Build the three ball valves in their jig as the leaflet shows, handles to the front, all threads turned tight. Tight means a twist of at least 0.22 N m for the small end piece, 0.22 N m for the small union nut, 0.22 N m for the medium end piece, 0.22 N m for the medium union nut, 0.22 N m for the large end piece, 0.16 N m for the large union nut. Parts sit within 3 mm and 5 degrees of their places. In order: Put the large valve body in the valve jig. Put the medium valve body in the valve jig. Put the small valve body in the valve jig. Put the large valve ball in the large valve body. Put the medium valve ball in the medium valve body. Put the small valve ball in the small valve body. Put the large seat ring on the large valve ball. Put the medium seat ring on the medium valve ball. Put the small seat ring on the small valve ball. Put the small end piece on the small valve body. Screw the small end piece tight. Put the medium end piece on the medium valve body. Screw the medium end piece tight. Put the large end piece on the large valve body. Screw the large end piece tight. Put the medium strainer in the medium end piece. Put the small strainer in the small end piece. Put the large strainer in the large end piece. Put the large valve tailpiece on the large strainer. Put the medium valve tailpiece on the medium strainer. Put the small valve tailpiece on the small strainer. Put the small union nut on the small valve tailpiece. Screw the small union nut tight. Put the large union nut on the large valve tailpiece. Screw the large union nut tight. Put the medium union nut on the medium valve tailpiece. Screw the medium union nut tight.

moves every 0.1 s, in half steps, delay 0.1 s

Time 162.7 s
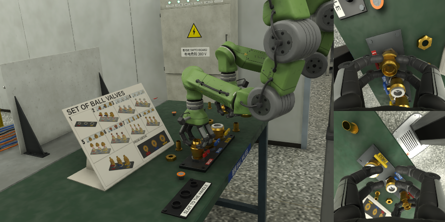C517 R558606546500600500539500408023t519480631i518519631m482519631r482481630e633558536 L522622511500600500432500574022t518519629i518481630m482482630r482519630e569566451

L500498498500558500500
L500498500500556500500
L500498500500558500500
L500498498500556500500
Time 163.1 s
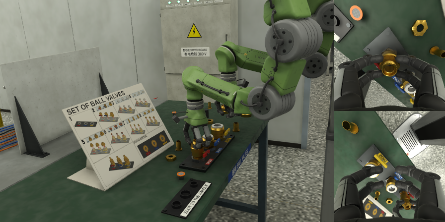C517 R558606546500600500539500408023t519480631i518519631m482519631r482481630e633558536 L522622511500600500468500595022t519519629i518481630m482482630r482519630e569565450

L500498500500544500500
L500500500500498500500
hold
hold
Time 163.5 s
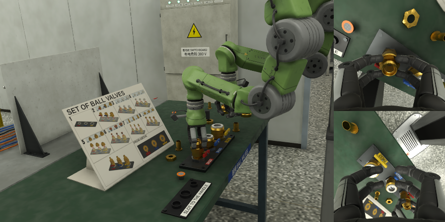C517 R558606545500600500539500408023t519480631i518519631m482519631r482481630e633558536 L522622511500600500490500599022t519519630i518480630m482482630r482520630e569564450

hold
hold
L500500498500504500500
L500500498500506498500
L500500498500508498500
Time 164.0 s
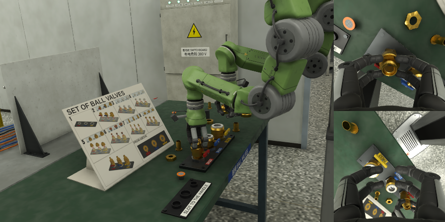C517 R558606545500600500539500408023t519480631i518519631m482519631r482481630e633558536 L522622511500600500487500599022t519519630i518480630m482482630r482520630e569565450

L500500500500508500500
L500500500500510500500
L500500500500510500500
L500500500500510500500
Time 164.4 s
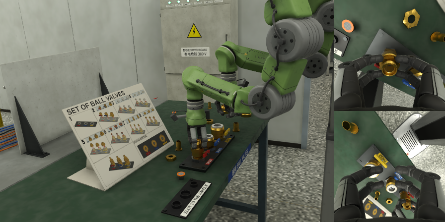C517 R558606545500600500539500408023t519480631i518519631m482519631r482481630e633558536 L522622511500600500493500600022t519519630i518480630m482482630r482520630e569564450

L500500500500512500500
L500500500500498500500
hold
hold
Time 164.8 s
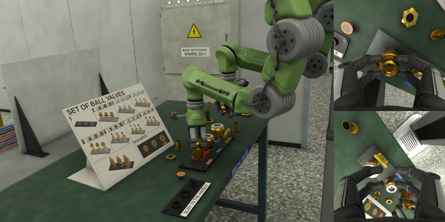C517 R558606545500600500539500408023t519480631i518519631m482519631r482481630e633558536 L522622511500600500494500600022t519519630i518480630m482482630r482520630e569564450

hold
hold
R485498525500498500500t500495500i500505500m500505500r500495500 Lt500495497i500511495m500509495r500489495
R470496554t500489500i500511500m500511500r500489500 L500498500t500501500i500501500m500501500r500499500
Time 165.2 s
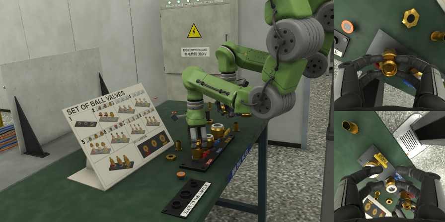C517 R558606545500600500539500408023t519480631i518519631m482519631r482481630e633558536 L522622511500600500494500600022t519519630i518480630m482482630r482520630e569564450

R462494587500494500500t500489501i500512500m500511500r500488500 Li500499500m500499500r500501500
R465494613500492500500i500508500 L500494500t500502500i500498500m500498500r500502500
R477494632502490500500t500497500r500496500 L500474500t500503500i500497500m500497500r500502500
R492496638502490500500 L497456497t500503500i500497500m500497500r500503500
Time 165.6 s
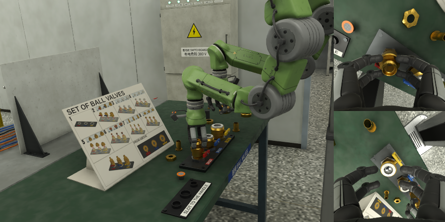C517 R551606562500600499542499409045t519470631i518530631m482530631r482470631e621558536 L522621511500600500494500600025t519520630i518479631m482481630r482521631e569564450

R510500639502488500500 L475450485500492500500t500505500i500495500m500493500r500504500
R527504637502488500500 L450456469500482500500t500504501r500504500
R542506634504488501500 L428460441500470500500
R554510629504488501500 L419466414500460500500
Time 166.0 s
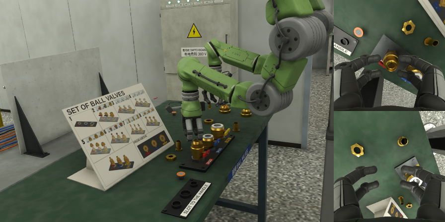C517 R552606592500600498550498413046t519469631i518531631m482531631r482469631e610556543 L516612508500600500488500599034t519525630i518475631m482476630r482525631e568562452

R567514620502488500500 L418474393498454500500t500501500
R579518613502488500500 L423480382498450500500
R592526602504488499500 L432486376498444500500
R603532590504488499500 L437490373498442501500
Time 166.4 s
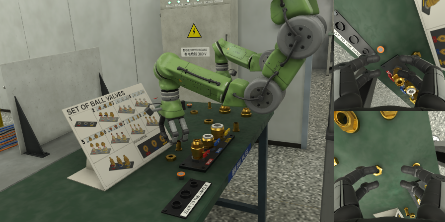C517 R565609618499600498557499418046t519469631i518531631m482531631r482469631e606555554 L498606487501600501457499590037t519526630i518474631m482474630r482526631e565560453

R610538573502490499500 L446494369498442501500
R610538556502492499500 L454496365498444501500
R593536534502494499500 L465500361498444500500
R570528516502496499500 L475500360498446500500
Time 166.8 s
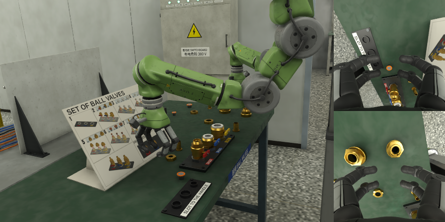C517 R588617634500600499563499422046t519469631i518531631m482531631r482469631e609556561 L486604460500600502424499565037t519527630i518474631m482474630r482526631e561560452

R538514503 L496504361496452501500
L515506368496458501500
L526506395498470500500
L530506429498480500500
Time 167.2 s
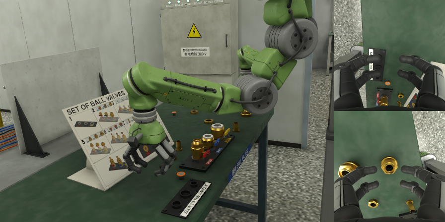C517 R597620636500600499564500423046t519469631i518531631m482531631r482469631e611557561 L484605432500600501406500535037t519527630i518474631m482474630r482526631e557560449

R502500500 L521504464
hold
hold
hold
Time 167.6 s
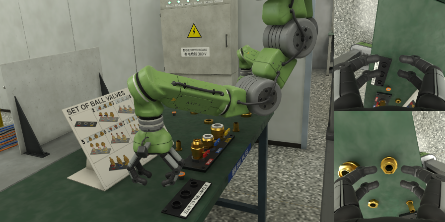C517 R597621636500600500564500423046t519469631i518531631m482531631r482469631e611557561 L488606422500600501404500526037t519527630i518474631m482474630r482526631e558560448

hold
hold
R500496498 L501498496
R500494498 L501496496
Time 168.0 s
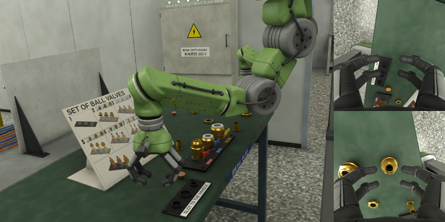C517 R597621637500600500564500423046t519469631i518531631m482531631r482469631e611557561 L488606422500600500404500527037t519527630i518474631m482474630r482526631e558560448

R500494498 L500496498
hold
hold
R500518498i500499500m500499500r500502500
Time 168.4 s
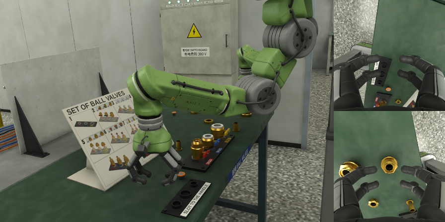C517 R597620636500600500564500423046t519469631i518531631m482531631r482469631e611556561 L488605422500600500404500527037t519527630i518474631m482474630r482526631e558560448

R502536499i500497499m500497499r500503499
R502550499501500502500t500503500i500494498m500494498r500506498
R502556499t500500501i500499500m500499500r500501500
R500548498t500502499i500497499m500497499r500503499
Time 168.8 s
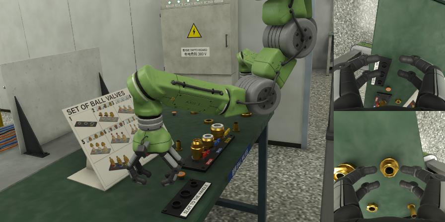C517 R597626636500600500564500423044t519469631i518529630m482529630r482471630e611558561 L488605422500600500404500527037t519527630i518474631m482474630r482526631e558560448

R500532498500500500500t499500500i500503501m500503501r500498501
R502516499r500498501
hold
hold
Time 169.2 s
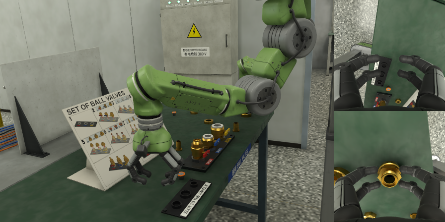C517 R597634636500600499564500424042t518470631i518529630m482529630r482472630e611559562 L488605422500600500404500527037t519527630i518474631m482474630r482526631e558560448

hold
Rt501504500i500497500m500497500r500503500
Rt501506500i500492500m500491500r500505500
Ri500490500m500493500
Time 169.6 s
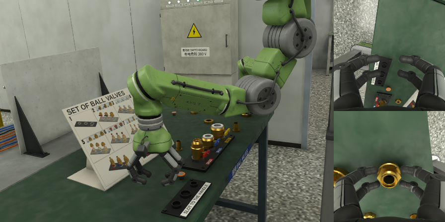C517 R597634636500600500564500423041t518472631i518529630m482529631r482472631e611559562 L488605422500600500404500527037t519527630i518474631m482474630r482526631e558560448

Ri500495500m500495500r500505500
Rt500502500i500495500m500496500r500505500
Ri500501500r500505500
Rt500498500i500499500m500499500r500501500
Rt500501498i500494497m500494497r500506497
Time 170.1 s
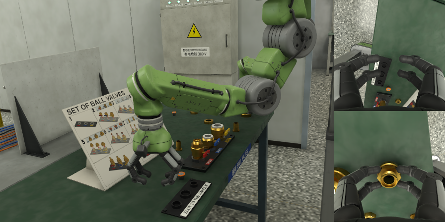C517 R597634636500600500564500423029t519477631i518522631m482522631r482477631e611559561 L488605422500600500404500527037t519527630i518474631m482474630r482526631e558560448

R500496498t500505496i500487494m500488494r500511494
R500494498
R500486500i500489495
R500474500500498500500t499506497i500488494m500488494r500514493
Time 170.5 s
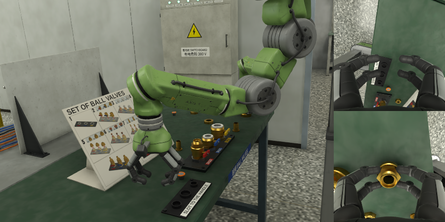C517 R597634636500600500564500423029t519476630i518521630m482521630r482477631e611559561 L488605422500600500404500527037t519527630i518474631m482474630r482526631e558560448

R488454497500486500500t499507497i500486494m500487494r500515493
R471432491500472500500t500508496i500485492m500485492r500517491
R451416473500454500500t500509496r500517492
R433410454500438500500
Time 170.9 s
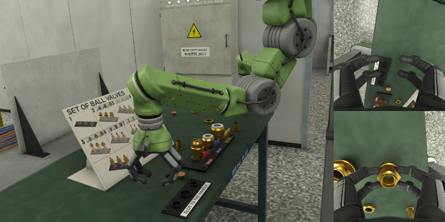C517 R594625636500600500572500430029t518476630i518521630m482521630r482477631e610558560 L488605422500600500404500527037t519527630i518474631m482474630r482526631e558560448

R419418436500426500500
R414430423500418500500
R413446412498412501500
R415456404498408501500
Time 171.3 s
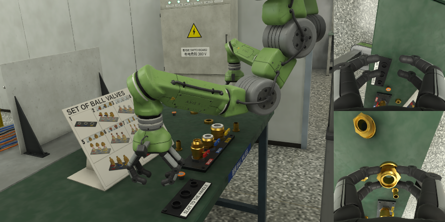C517 R578609624500600501597500474029t518476630i518521630m482521630r482477631e609554553 L488605422500600500404500527037t519527630i518474631m482474630r482526631e558560448

R416468398498404501500
R419476395498402501500
R424484394498400501500
R426490391498400500500
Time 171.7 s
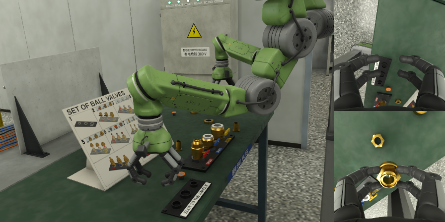C517 R560602603500600500591500542029t518476630i518521630m482521630r482477631e610550545 L488605422500600500404500527037t519527630i518474631m482474630r482526631e558560448

R430496385498400500500t500508496i500485493m500486493r500516492
R435502383498402501500
R441510380498404501500
R446514379498406501500
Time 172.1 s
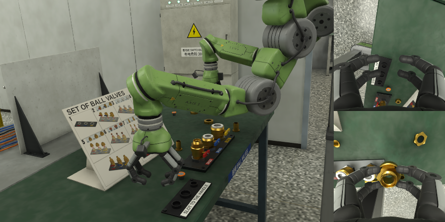C517 R544601580501600501541499591029t519476630i518521630m482521630r482477631e610548541 L488605422500600500404500527037t519527630i518474631m482474630r482526631e558560448

R455522375498410501500
R464530373498416501500
R479538377498426501500
R494542385498434501500
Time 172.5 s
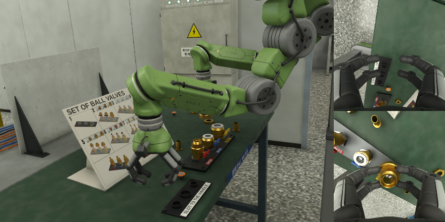C517 R534606554501600501477499597029t519476630i518521630m482521630r482477631e609549540 L488605422500600500404500527037t519527630i518474631m482474630r482526631e558560448

R506540409498450501500
R512532437498468501500
R510516468498484501500
R505504489
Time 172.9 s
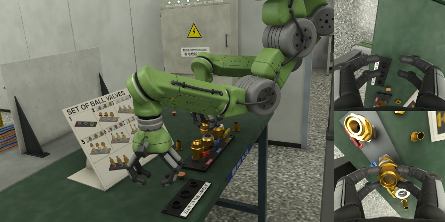C517 R534614535501600501444499583029t519476630i518521630m482521630r482477631e610551538 L488605422500600500404500527037t519527630i518474631m482474630r482526631e558560448

hold
hold
hold
hold
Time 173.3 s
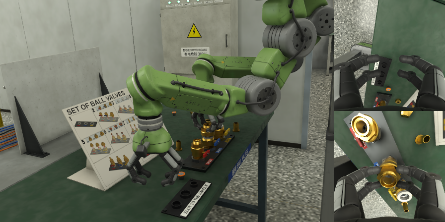C517 R534615533500600500442500581029t519476630i518521630m482521630r482477631e611551538 L488605422500600500404500527037t519527630i518474631m482474630r482526631e558560448

R504498501
R506498501
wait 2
R502498500
hold
R502500500
